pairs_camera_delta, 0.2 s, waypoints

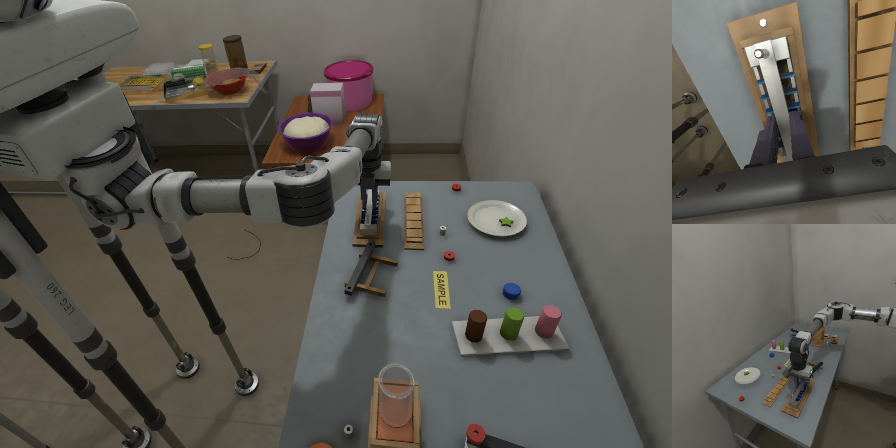R 92 -58 1097, 8 76 64, 99 3 -15, 15. Base. Camera 736, -9 -75 -65

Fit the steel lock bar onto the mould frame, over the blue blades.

position x=+1 y=+5 z=+6 rotation rx=+0.1 ry=+0.2 rz=-0.1 grip=-15 | base forward=+0 left=+0 turn_left=+0.0
